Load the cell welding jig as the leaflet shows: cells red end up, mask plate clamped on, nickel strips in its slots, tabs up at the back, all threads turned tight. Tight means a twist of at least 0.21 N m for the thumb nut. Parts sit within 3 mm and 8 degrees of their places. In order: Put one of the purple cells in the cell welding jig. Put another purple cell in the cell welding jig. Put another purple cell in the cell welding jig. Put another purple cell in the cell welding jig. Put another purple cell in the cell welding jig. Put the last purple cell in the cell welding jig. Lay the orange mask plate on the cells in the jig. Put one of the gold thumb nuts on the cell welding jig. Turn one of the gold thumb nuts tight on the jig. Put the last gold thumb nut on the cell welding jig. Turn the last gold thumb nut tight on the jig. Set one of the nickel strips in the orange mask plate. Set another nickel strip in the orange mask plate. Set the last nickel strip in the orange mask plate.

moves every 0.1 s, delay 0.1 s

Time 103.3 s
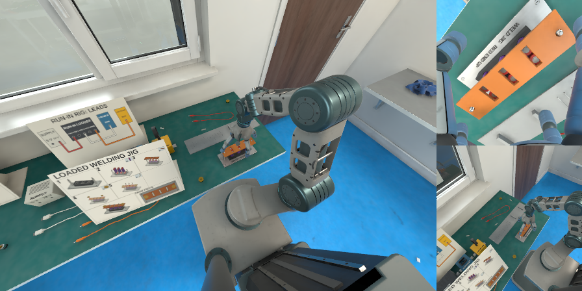C557 R531663358500600500455500589158t500410659i597500656m500587659r403500656e556552309 E477557

hold
Rr501500501
R498500498t500507500i491500501m500493500r508500501
R491500491t500512499i487500500m500488500r513500500
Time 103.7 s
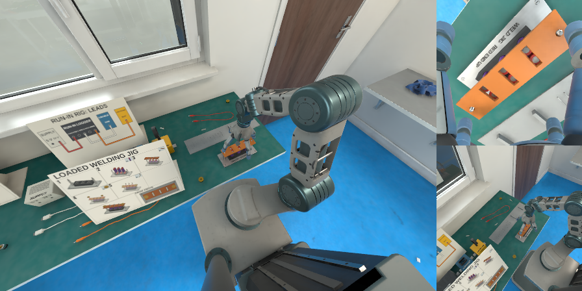C558 R531663358500600500455500589160t500409658i592500657m500592658r408500658e556552308 E477557

R481500482t500510499i488500500m500489500
R471500473t500510499i489500499m500490499r510500499e492499487
R464500467t500512500i488500500m500489500r511500500
R460500465500501501500t500512500i488500500m500489500r512500500e489496493
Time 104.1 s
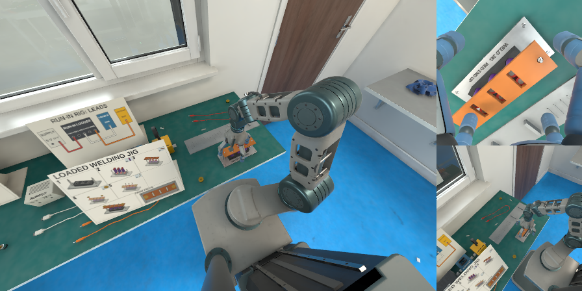C557 R519663348501600501455500589134t500424657i576500657m500577658r423500657e553551304 E477557

R458500466t500512500i488500500m500489500r512500500e489493502
R458502466t500512500i488500500m500489500r511500500e486494509
R459505467t500512500i488500500m500489500r512500500e481497513
R460511468t500512500i488500500m500489500r512500500e473501515
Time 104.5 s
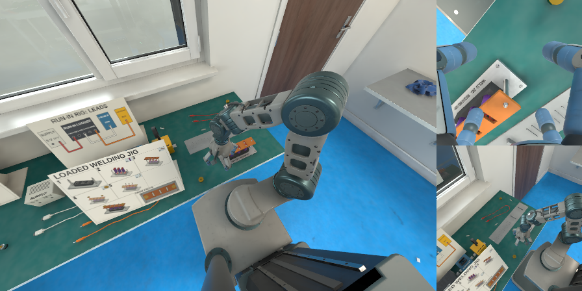C557 R501664333500600501456499590105t500440657i561500657m500564658r437500658e547549307 E477557

R460517470t500512500i488500500m500489500r512500500e465504515
R462523472t500512500i488500500m500488500r512500500e458507513
R465525474t500512500i488500500m500488500r512500500e455509510
R472522479t500512500i488500500m500488500r512500500e461509506
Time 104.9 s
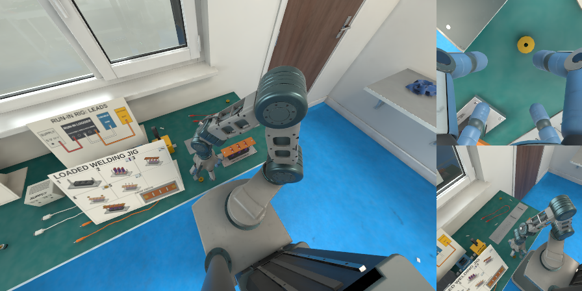C557 R485673321500600501456499590076t500455658i547500658m500551658r451500658e529552312 E477557

R480515486t500512500i488500500m500487500r512500500e472507503
R490507493t500512500i488500500m500487500r513500500
R497502498t500505500i489500500m500487500r513500500
Rt500504500i495500500m500494500r506500500
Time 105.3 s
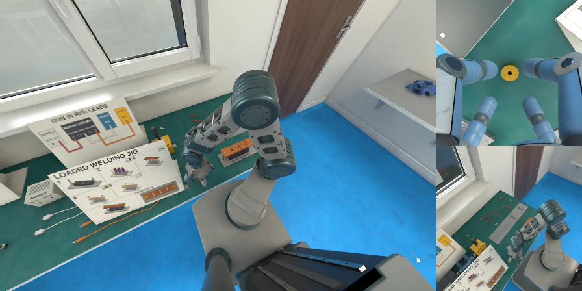C557 R480677317500600501456499590047t500469658i533500658m500535658r466500658e522553313 E477557

Ri496500500m500494500r505500500
R500502500t500504499i496500498m500495498r504500498
R500509500t500501500i499500500m500498500r501500500
R499516500i499500500m500498500r501500500
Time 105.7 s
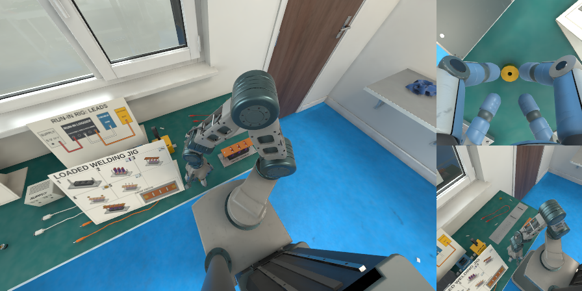C557 R480679317500600500456499590039t500472657i529500657m500530657r471500657e520554313 E477557

R499517500
R500515500m500499500
R500513500
R500511500
